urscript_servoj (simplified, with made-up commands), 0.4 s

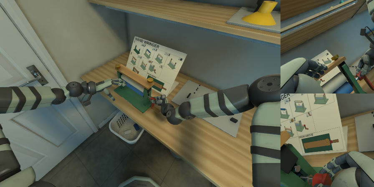R joints 116 19 36 116 10 49 56, 556 -33 89, 46 80 -40, 75 -59 -32, 16, tips 14 24 104, 19 52 105, 4 53 105, -8 37 47. L joints 127 50 17 103 -37 -23 -62, 521 153 176, 11 -66 -74, -56 57 -60, 81, tips 13 10 103, 18 -89 104, 3 -89 105, -11 -90 102. Torso joints 733. Base. Camera 133 8 605, 67 6 -74, 9 -100 0
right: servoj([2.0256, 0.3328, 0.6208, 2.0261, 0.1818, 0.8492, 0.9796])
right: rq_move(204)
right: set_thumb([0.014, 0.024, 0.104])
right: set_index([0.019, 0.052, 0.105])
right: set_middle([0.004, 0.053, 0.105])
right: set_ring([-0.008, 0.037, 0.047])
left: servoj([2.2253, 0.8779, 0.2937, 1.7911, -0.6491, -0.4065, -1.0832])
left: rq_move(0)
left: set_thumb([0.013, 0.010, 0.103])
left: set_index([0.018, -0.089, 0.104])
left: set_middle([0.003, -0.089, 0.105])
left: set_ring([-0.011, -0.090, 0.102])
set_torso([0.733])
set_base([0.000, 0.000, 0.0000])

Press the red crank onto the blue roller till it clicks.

right: servoj([2.0108, 0.3053, 0.6465, 1.9864, 0.2188, 0.8323, 1.0086])
right: rq_move(251)
right: set_thumb([0.016, 0.055, 0.090])
right: set_index([0.017, 0.033, 0.098])
right: set_middle([0.004, 0.039, 0.099])
left: servoj([2.2233, 0.8774, 0.2948, 1.7888, -0.6497, -0.4074, -1.0821])
set_base([0.000, 0.000, -0.0002])
